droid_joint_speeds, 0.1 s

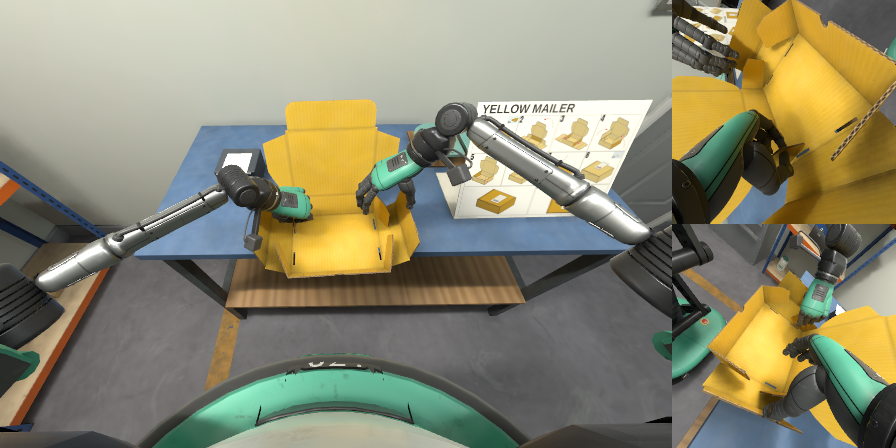R joints 53 44 -54 99 85 -78 -48, 448 -123 134, 1 -12 -99, -1 99 -12, 87, tips 16 -3 124, 21 97 126, 4 101 125, -12 101 121, -27 99 105. L joints 41 45 -59 105 54 -55 -38, 472 105 50, 33 19 -92, -17 98 14, 0, tips 18 -37 105, 19 -52 107, 6 -45 62, -10 -43 56, -22 -41 51. Torso joints 318. Base. Head -1 52. Camera 98 0 564, 58 -1 -82, -1 -100 0

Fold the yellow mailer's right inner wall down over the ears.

[-0.30, 0.41, 0.41, 0.06, 0.70, 0.11, -0.46, 0.31, 0.000, 0.018, 0.002, 0.000, -0.023, 0.003, 0.000, -0.043, 0.000, 0.000, -0.050, 0.000, 0.003, -0.050, 0.012, 0.00, 0.00, 0.00, -0.02, 0.02, 0.01, -0.02, 1.00, 0.000, 0.000, 0.000, 0.000, 0.000, 0.000, 0.000, 0.000, 0.000, 0.000, 0.000, 0.000, 0.000, 0.000, 0.000, 0.000, 0.000, 0.000, 0.00, 0.00, 0.00]
